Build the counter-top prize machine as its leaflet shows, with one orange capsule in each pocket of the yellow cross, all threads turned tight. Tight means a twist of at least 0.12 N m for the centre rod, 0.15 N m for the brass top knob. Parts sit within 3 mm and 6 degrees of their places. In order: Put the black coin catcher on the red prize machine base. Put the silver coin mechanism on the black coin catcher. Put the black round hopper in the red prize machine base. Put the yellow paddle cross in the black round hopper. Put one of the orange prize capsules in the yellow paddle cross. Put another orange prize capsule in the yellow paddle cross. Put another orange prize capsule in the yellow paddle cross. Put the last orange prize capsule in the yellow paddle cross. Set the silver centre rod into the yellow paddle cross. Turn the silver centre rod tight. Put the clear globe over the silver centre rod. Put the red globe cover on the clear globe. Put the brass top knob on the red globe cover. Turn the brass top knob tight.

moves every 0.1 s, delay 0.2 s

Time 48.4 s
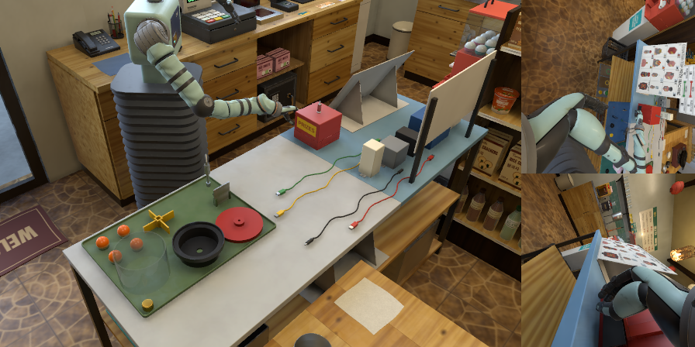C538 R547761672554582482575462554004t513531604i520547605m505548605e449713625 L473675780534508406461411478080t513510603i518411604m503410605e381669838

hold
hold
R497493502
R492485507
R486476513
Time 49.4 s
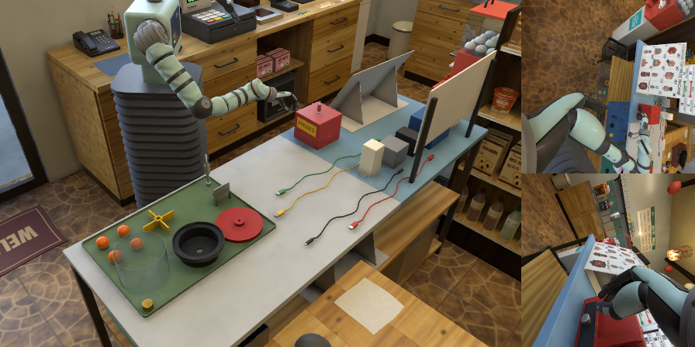C538 R540741676553583480578463551004t513531604i520547605m505547605e448711619 L473675780533508406461411478080t513510603i518411604m503410605e381670838

R484460469506515505500
R482467465507517505500t500497500i500504500m500504500
R481472463507517505500t500493500i500507500m500507500
R480476462507517505500
R479480461508517505500e487506494
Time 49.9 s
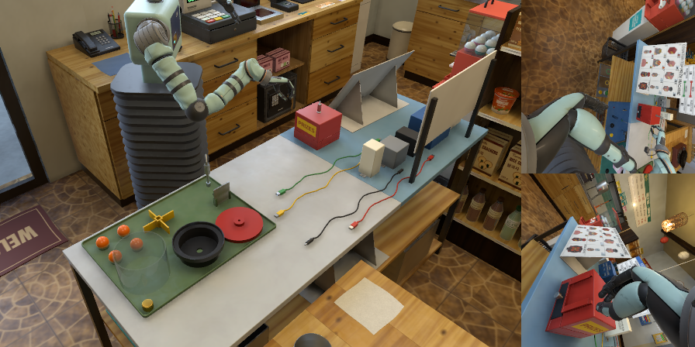C538 R531721660538590478591466523010t512528604i520551605m505551605e443712614 L473675780533508406461411478080t513510603i518411604m503410605e381669838

R479483459509517504500e485505493
R478486456510517503500e483506494
R477487455510517503500e481506493
R476489453511516503500
R475491452511515502500
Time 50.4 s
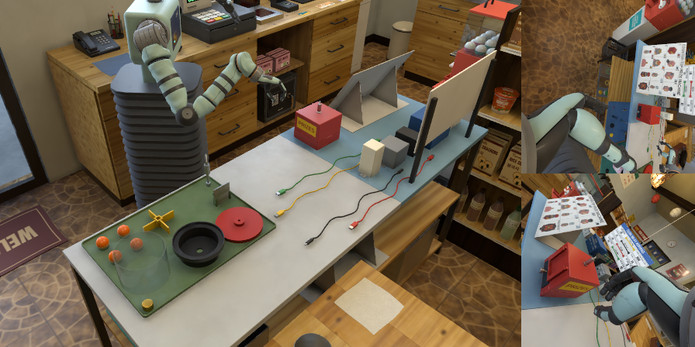C538 R519713637526595485595472488018t513524604i520554605m505554605e433716610 L473675780533508406461411478080t513510603i518411604m503410605e381670838

R474494450512515501500
R473496449512514500500
R472498449512513500500
R472499449512513500500
R473501449512512499500
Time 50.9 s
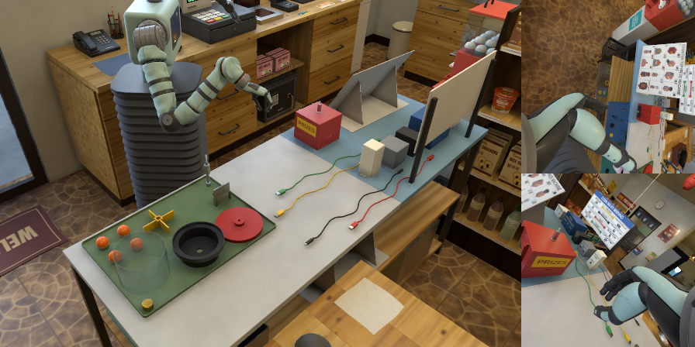C538 R505710611522597501589480459018t513524604i520554605m505554605e418717604 L473675780533508406461411478080t513510603i518411604m503410605e381669838

R473503450512511498500
R473504450511510497500
R473506450511509497500
R473508451511508496500e475501500
R473510452511507496500e479502503
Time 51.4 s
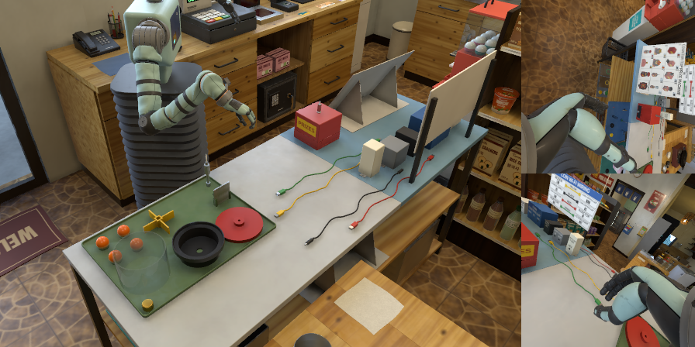C538 R491712584528594519578489439018t513524604i520554605m505554605e400716599 L473674780533508406461411478080t513510603i518411604m503410605e381669838

R473513452510507496500
R474515453510506495500
R475519454510505495500
R476523456509505495500e496500501
R478528461508505496500e502503503
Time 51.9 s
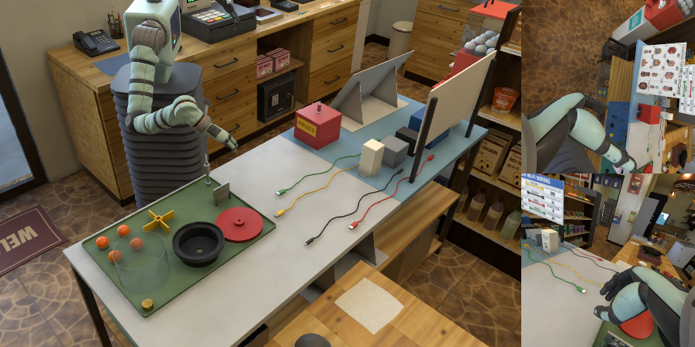C538 R476720558539585535570497429018t513524604i520554605m505554605e391716600 L473674780533508406461411478080t513510603i518411604m503410605e381670838

R482532469507504497500
R490528481504502498500
R496521492
R499511498
hold
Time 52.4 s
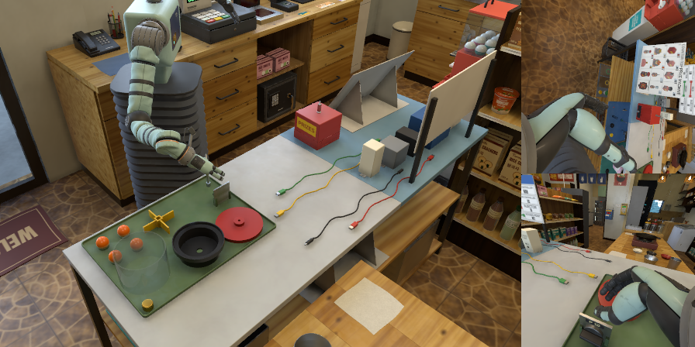C538 R469735544546579542567501425018t513524604i520554605m505554605e392717601 L473674780534508406461411478080t513510603i518411604m503410605e381670838

hold
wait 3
R501499500
hold
R501498501
hold
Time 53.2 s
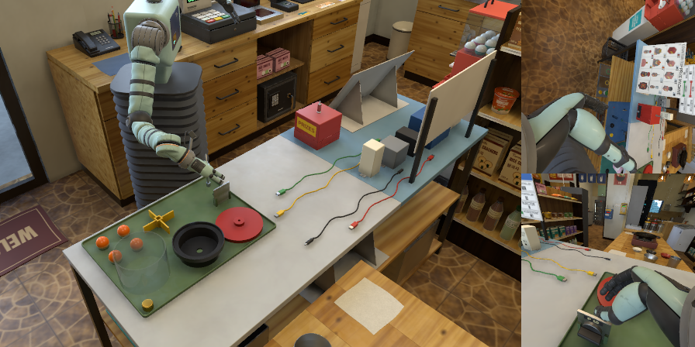C538 R469736544545579541566501425018t513524604i520554605m505554605e393717601 L473674780534508406461411478080t513510603i518411604m503410605e381670838

hold
R500499500
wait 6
R501504502
R501510504500499500500
R501518505500498499500
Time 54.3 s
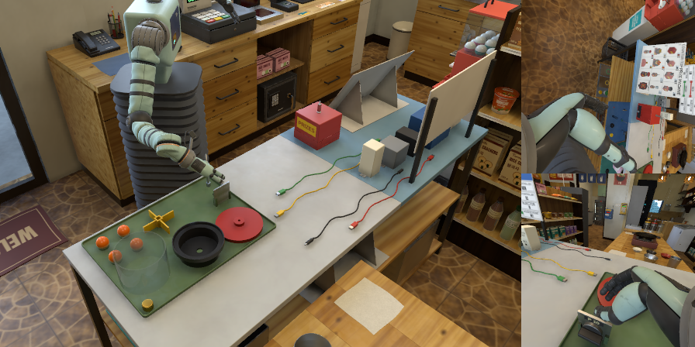C538 R469737544545579541567501425018t513524604i520554605m505554605e393718601 L473674780534508406461411478080t513510603i518411604m503410605e381670838

R502523505
R502522504500499500500
R500518502
R500511500
R500506500
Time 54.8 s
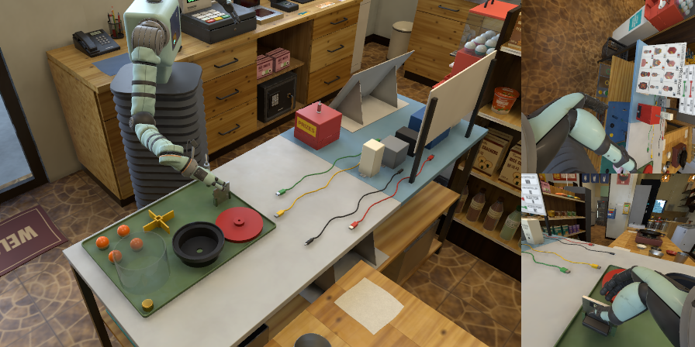C538 R470748546545579542568500427018t513524604i520554605m505554605e394720605 L473674780534508406461411478080t513510603i518411604m503410605e381670838

hold
R500500500
Rt500502500i500498500m500497500
Rt500504500i500496500m500495500
Rm500495500
Rt500504500i500496500m500495500
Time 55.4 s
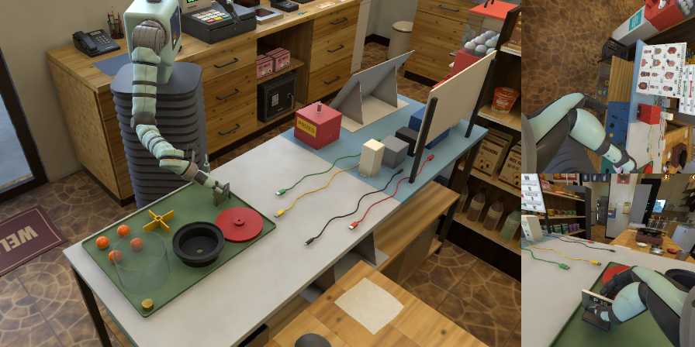C538 R470750546545579542568500427016t513525604i520553605m505553605e395721605 L473674780534508406461411478080t513510603i518411604m503410605e381670838

Rt500503500i500496500m500495500
Rt500503500i500496500m500495500
Rt500503500i500495500m500494500
Rt500504500i500495500m500500499
Rt500499500i500495500
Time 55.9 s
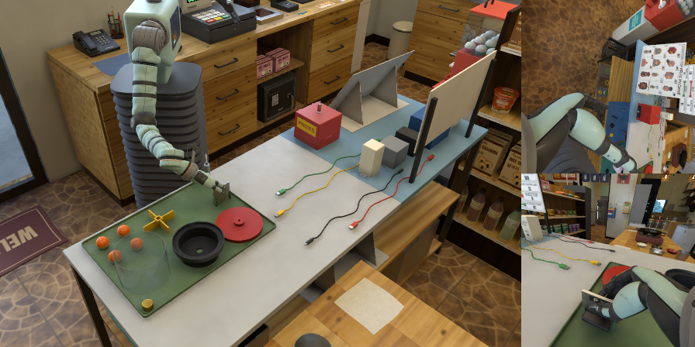C538 R470750546545579542568500427004t513530604i520547605m506546606e395721605 L473674780534508406461411478080t513510603i518411604m503410605e381670838

Rt501508497i499497498m499494497
Rt502517493i497493496m499489495
Rt503523490i497489494m499486494
hold
hold
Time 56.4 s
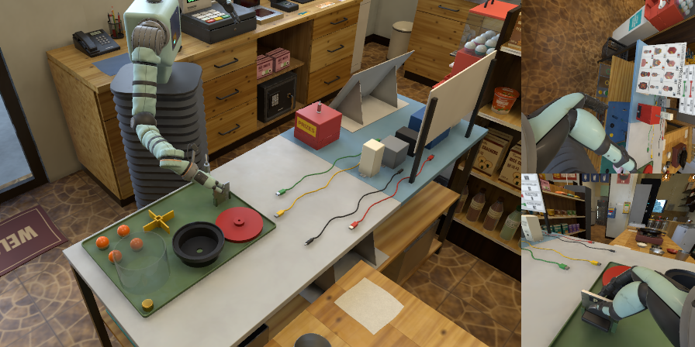C538 R470750546545579542568500427000t513532604i520545605m505545605e395721605 L473674780534508406461411478080t513510603i518411604m503410605e381670838

R499496500e502501501
R499491501i496491496m502488493
R499479501
R500466502
R504459509
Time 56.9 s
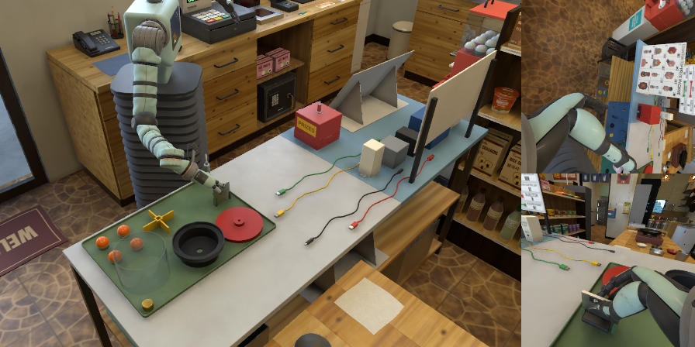C538 R470748546545579542568500427000t512532604i520544605m505545606e394720605 L473674779534508406461411478080t513510603i518411604m503410605e381670838

R509456518e494496496
R516461529m497489494e498500501
R521468538500500500500e500503505
R524473543e503505506
R524476545500500500500e507505506
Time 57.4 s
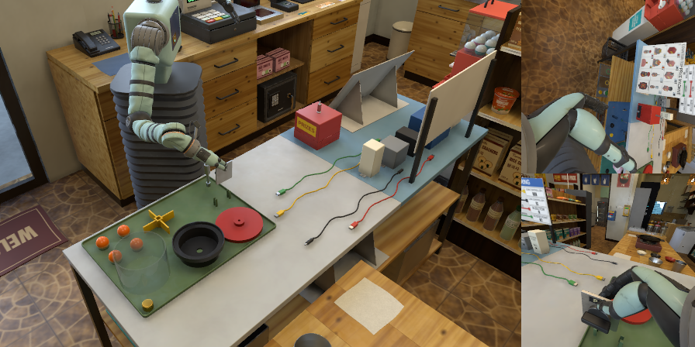C538 R475727556545579541568500427000t513532604i519544605m507544605e392719604 L473674780534508406461411478080t513510603i518411604m503410605e381669838

R524478545500500501500e510504505
R525480545e514503504
R526482545500500500500e518504504
R526482545e523504504
R527483544500500501500e527502504
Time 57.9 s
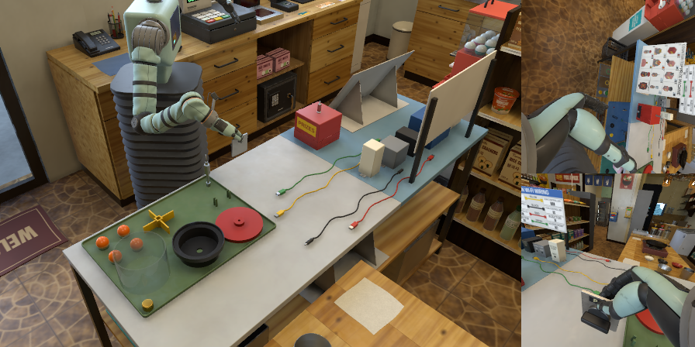C538 R488716581544580540567500426000t513532604i519544605m507544605e398722607 L473674780534508406461411478080t513510603i518411604m503410605e381669838

R529485543500500501500e532501506
R531486543499500501500
R532488542
R533490541500501500500
R534491541500501500500
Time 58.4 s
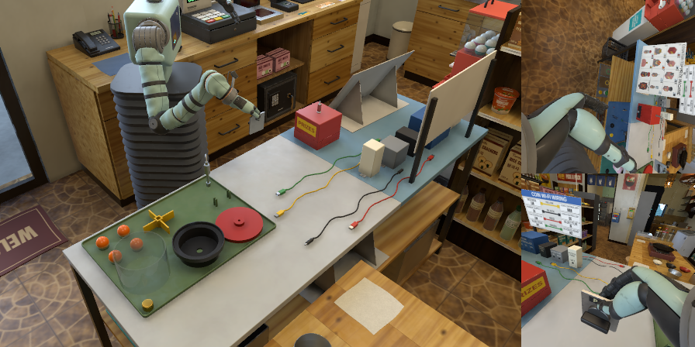C538 R505709605543582538567500425000t513532604i519544605m507544605e417722611 L473675780534508406461411478080t513510603i518411604m503410605e381669838

R534492542499500501500
R533494541
R533496541
R533497542500500500500
R532498542
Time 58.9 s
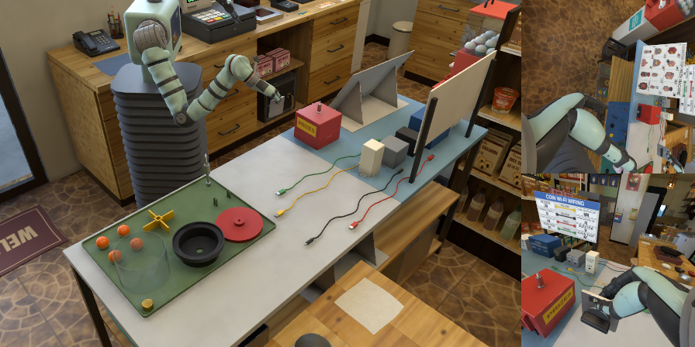C538 R524706628542583537566500425000t513532604i519544605m507544605e437720623 L473675780534508406461411478080t513510603i518411604m503410605e381669838

R531500542500501500500
R530503542
R530505542500500500500e523486517
R528509541t502522489i499491496m497488493e522483507
R524513536500500500500e518485507
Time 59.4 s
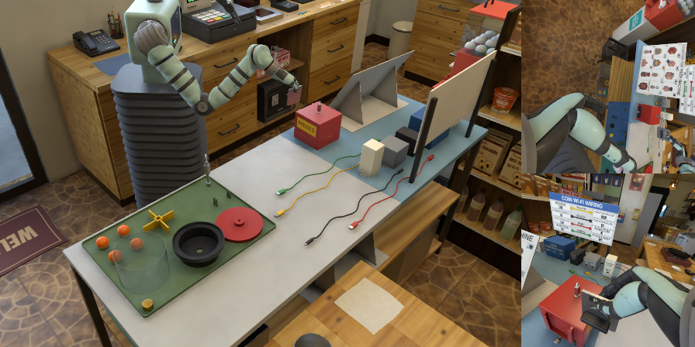C538 R542707653542584536565500424000t513532604i519544605m507544605e452713636 L473675780534508406461411478080t513510603i518411604m503410605e381669838

R516514523e510492507
R507513512i498492496m499489494e503498504
R502508504
R499502499
Rt502521490i498490496m504491495
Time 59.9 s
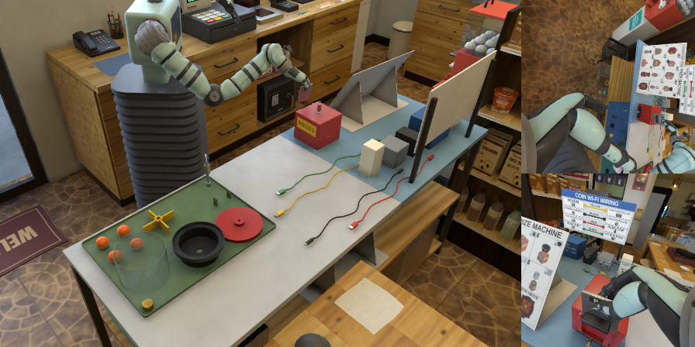C538 R552714668541584535565500424000t512533603i520545605m501544605e457709639 L473675780534508406461411478080t513510603i518411604m503410605e381670838

hold
hold
Rm498488493
R498498498
hold
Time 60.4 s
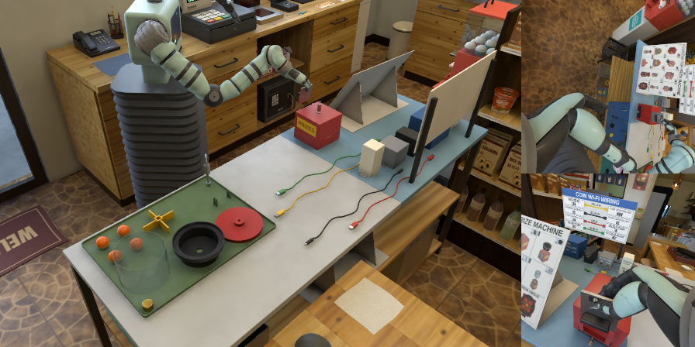C538 R552715667541584536565500424000t513533603i520545605m508545606e457709639 L473675780534508406461411478080t513510603i518411604m503410605e381670838

hold
hold
hold
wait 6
R498498499499501500500
R498499500497503499500
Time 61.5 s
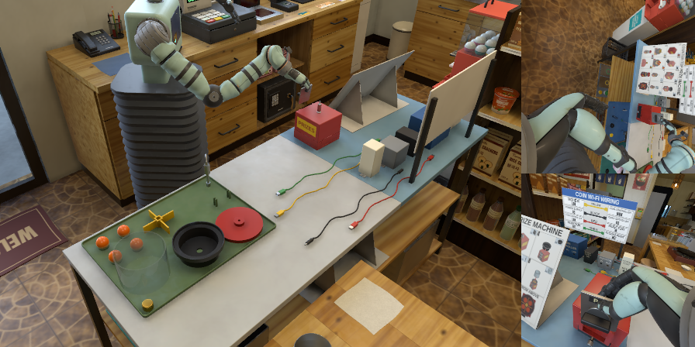C538 R552715667541584536565500424000t513533603i520545605m506545606e457709638 L473675780534508406461411478080t513510603i518411604m503410605e381670838

R499501502494505498500e503497502
R499502502493507499500e505494500
R499502502493507499500
R499503502493507499500e505495505
R500503502493506499500e507493502
